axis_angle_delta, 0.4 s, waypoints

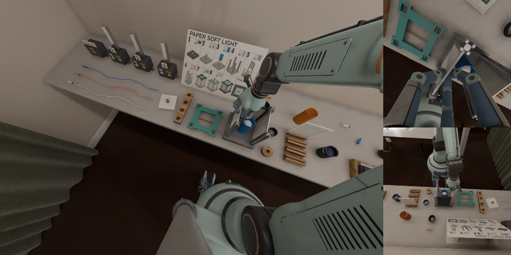R 361 125 191, 0 4 -100, 2 -100 -4, 1, tips 0 -11 146, 6 5 146, -6 5 146. Base. Camera 25 231 702, 34 13 -93, 37 -93 0

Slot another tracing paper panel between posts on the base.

position: 0.0 0.0 -1.1; rotation: -0.60 -0.28 -0.75 0.2; gripper: 0.3; thumb: 0.0 -0.2 0.0; index: 0.2 0.2 0.0; middle: -0.2 0.2 0.0
base: 0.0 0.0 0.0
